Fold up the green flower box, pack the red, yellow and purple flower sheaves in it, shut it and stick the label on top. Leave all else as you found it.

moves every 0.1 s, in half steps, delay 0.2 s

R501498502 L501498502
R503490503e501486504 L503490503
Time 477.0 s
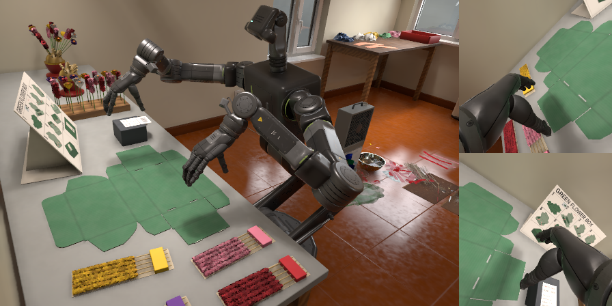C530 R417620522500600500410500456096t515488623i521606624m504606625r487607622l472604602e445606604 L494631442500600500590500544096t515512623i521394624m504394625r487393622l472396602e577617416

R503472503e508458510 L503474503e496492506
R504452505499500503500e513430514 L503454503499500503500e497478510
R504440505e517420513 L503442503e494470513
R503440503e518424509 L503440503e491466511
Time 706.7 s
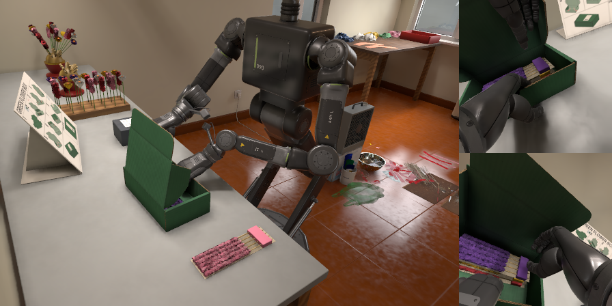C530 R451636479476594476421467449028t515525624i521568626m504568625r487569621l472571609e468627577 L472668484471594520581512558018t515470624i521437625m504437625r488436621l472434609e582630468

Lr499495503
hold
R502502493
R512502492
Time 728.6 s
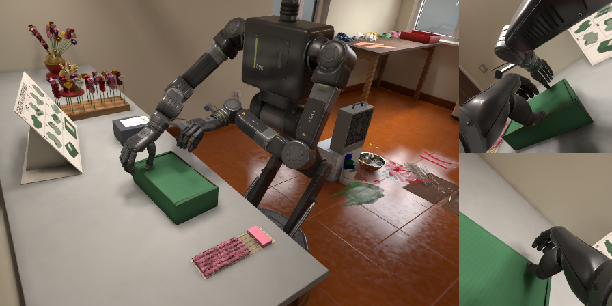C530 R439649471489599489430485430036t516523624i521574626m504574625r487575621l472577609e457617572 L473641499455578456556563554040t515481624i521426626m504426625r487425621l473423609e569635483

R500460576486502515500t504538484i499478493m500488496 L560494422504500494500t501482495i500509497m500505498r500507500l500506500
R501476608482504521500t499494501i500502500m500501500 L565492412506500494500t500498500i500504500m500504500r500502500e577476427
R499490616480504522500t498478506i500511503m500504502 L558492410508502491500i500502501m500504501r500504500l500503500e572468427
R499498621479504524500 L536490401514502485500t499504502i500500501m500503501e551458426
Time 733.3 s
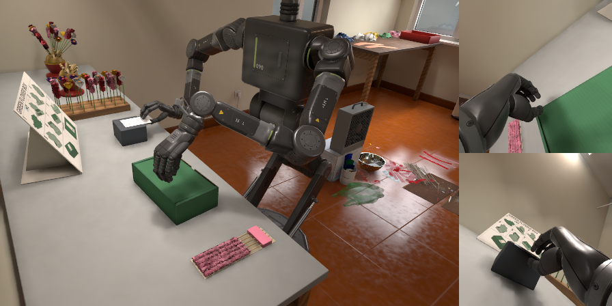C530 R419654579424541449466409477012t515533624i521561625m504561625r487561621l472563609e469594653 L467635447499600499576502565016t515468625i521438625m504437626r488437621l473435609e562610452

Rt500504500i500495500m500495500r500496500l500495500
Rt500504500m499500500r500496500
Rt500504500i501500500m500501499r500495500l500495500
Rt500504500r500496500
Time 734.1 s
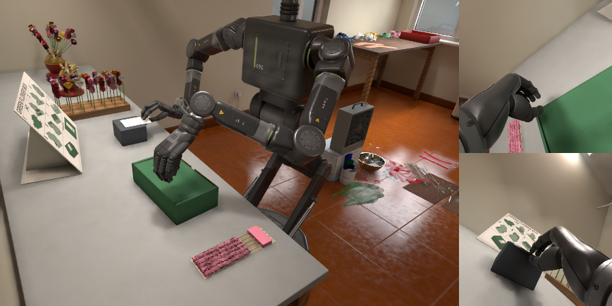C530 R419654579424541449466409477002t515540624i521557626m504558625r487555622l472553609e469594653 L467635447499600499576502565016t515468625i521438625m504437626r488437621l473435609e562610452

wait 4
R501498497
R502488499499500503500
R503474501497500503500
R505454502496500508500e484470503
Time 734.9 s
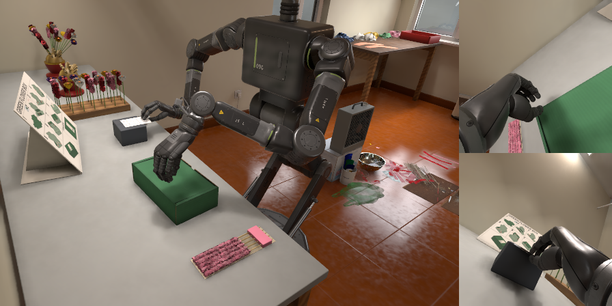C530 R419653579424540449467408478000t515541624i521556626m504557625r487554622l472553609e469594653 L467635447499600499576502565016t515468625i521438625m504437626r488437621l473435609e562610452

R510438505493500511500t501505498i500497499m500498500l500498500e480460505
R513430506493500511500
R512430504
R510430505498500505500
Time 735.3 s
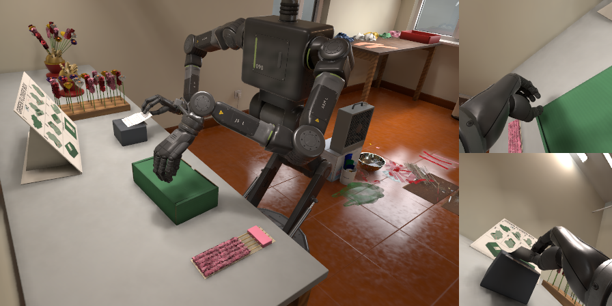C530 R420643580422534447472406481000t515542624i521554625m504556625r488553621l472552609e466587654 L467635447499600499576502565016t515468625i521438625m504437626r488437621l473435609e562610452

R510434505498500505500
R508456504
hold
hold
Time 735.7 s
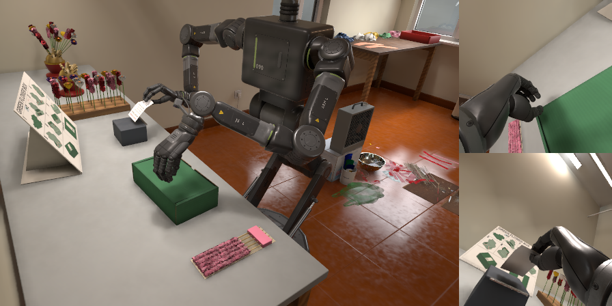C530 R422631581421531447474405482000t515542624i521554625m504555625r488553621l472551609e461576654 L467635447499600499576502565016t515468625i521438625m504437626r488437621l473435609e562610452

hold
R509496478
R519494456
R532492426498498501500
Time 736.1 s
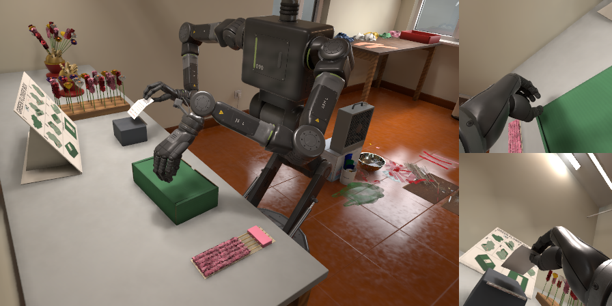C530 R422631580421531447474405482000t515542624i521554625m504555625r488553621l472551609e462576654 L467635447499600499576502565016t515468625i521438625m504437626r488437621l473435609e562610452

R540492406500496500500
R545492396500496500500
R547490391500496500500
R548492393500496500500t500503499m500499499
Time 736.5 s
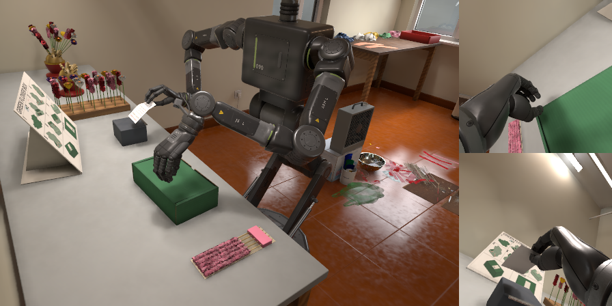C530 R429630563422531446475405482000t515542624i521554625m504555625r488553621l472551609e466589653 L467635447499600499576502565016t515468625i521438625m504437626r488437621l473435609e562610452

R548492393500494500500
R548494393e523590450
R546496392500494500500
R546498392
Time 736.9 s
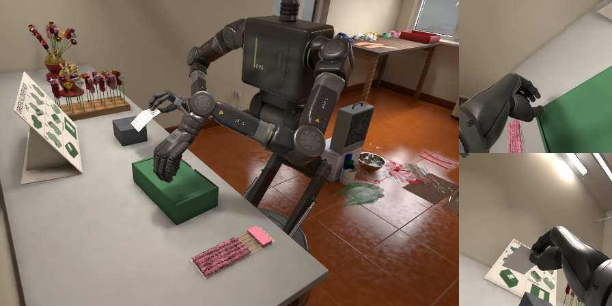C530 R438629542423531444475405482000t515542624i521554625m504555625r488553621l472551609e472607646 L467635447499600499576502565016t515468625i521438625m504437626r488437621l473435609e562610452

R546498393502496499500
R548498393500496500500
R548500393500494500500
R547504391500494500500
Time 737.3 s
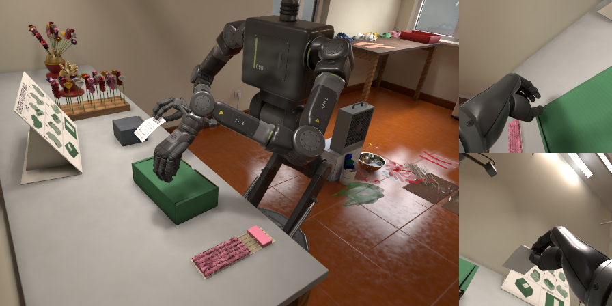C530 R446628522424531442475405481000t515542624i521554625m504555625r488553621l472551609e478624631 L467635447499600499576502565016t515468625i521438625m504437626r488437621l473435609e562610452

R548504393e524550403
R546504393500496500500
R546502393500494500500
R547504395
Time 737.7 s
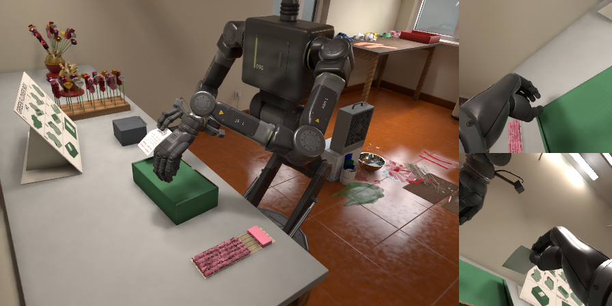C530 R455629500426531440476405481000t515542624i521554625m504555625r488553621l472551609e483635612 L467635446499600499576502565016t515468625i521438625m504437626r488437621l473435609e562610452

R546504398500496500500
R539504415
R527502438500496500500
R515500470
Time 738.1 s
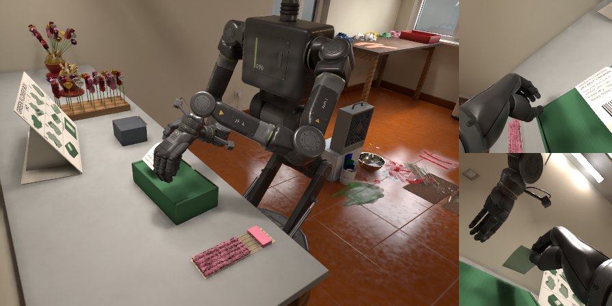C530 R463630480427530439477405481000t515542624i521554625m504555625r488553621l472551609e489640593 L467635446499600499576502565016t515468625i521438625m504437626r488437621l473435609e562610452

R507498489
hold
hold
hold
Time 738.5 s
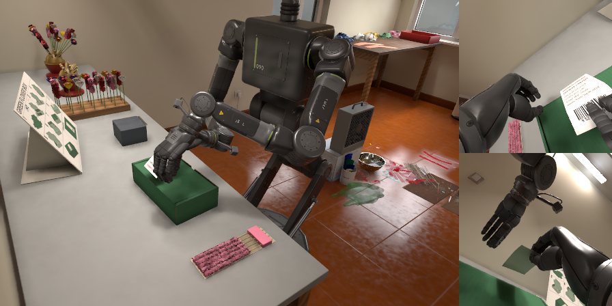C530 R465630476428531438477405480000t515542624i521554625m504555625r488553621l472551609e490640589 L467635446499600499576502565016t515468625i521438625m504437626r488437621l473435609e562610452

hold
hold
R499498504
hold
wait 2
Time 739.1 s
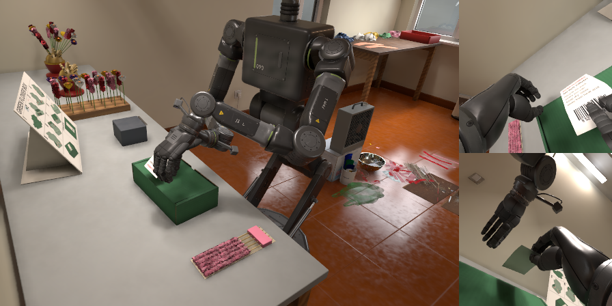C530 R465630476428531438477405480000t515542624i521554625m504555625r488553621l472551609e490640589 L467635446499600499576502565016t515468625i521438625m504437626r488437621l473435609e562610452

R506518506 L496500506
R510536511 L491502511
R513544513 L488504515
R510534511 L489504517
R512530511501500497500 L487502517
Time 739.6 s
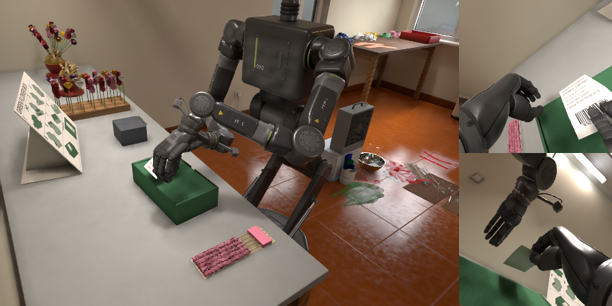C530 R466635477428531438477405480000t515542624i521554625m504555625r488553621l472551609e491640590 L466636447499600499576502565016t515468625i521438625m504437626r488437621l473435609e560610453

R512528511503500497500t499503499 L488502515
R512528511505500496500 L488502515
R510526509505500496500 L488504515
R509522508502500495500 L488504515
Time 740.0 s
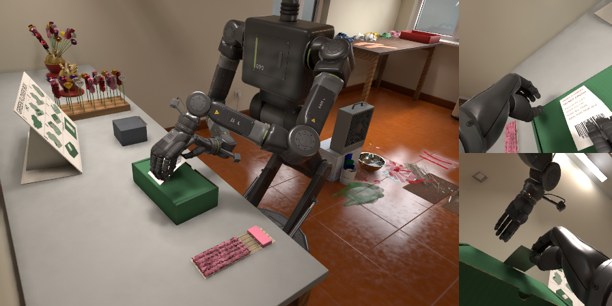C530 R469641479428532438476405479000t515542624i521554625m504555625r488553621l472551609e493641592 L464636450499600499576502565016t515468625i521438625m504437626r488437621l473435609e558610455

R506516506502500495500 L490502514
R504508505 L493500511
hold
hold
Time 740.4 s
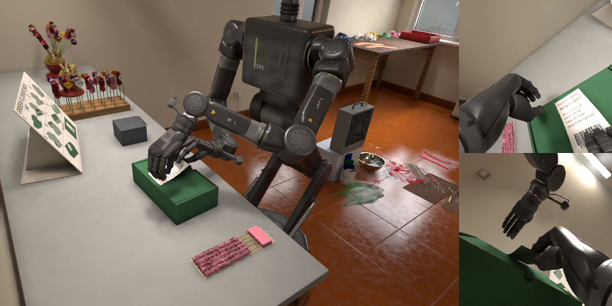C530 R470646480430536439473407477000t515542624i521554625m504555625r488553621l472551609e494641593 L461637453499600499576502565016t515468625i521438625m504437626r488437621l473435609e556611456

R502498499
hold
hold
hold
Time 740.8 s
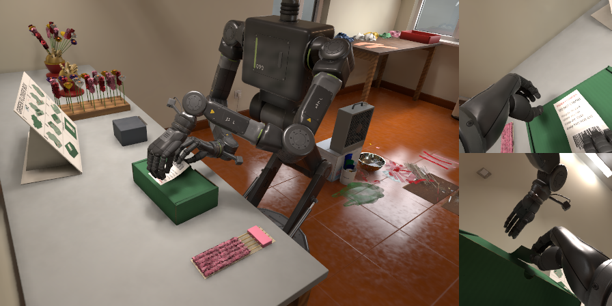C530 R470646481430536439473407477000t515542624i521554625m504555625r488553621l472551609e494641593 L461637453499600499576502565016t515468625i521438625m504437626r488437621l473435609e556611456

L501498502
R500496500
hold
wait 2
L490502520e487498505
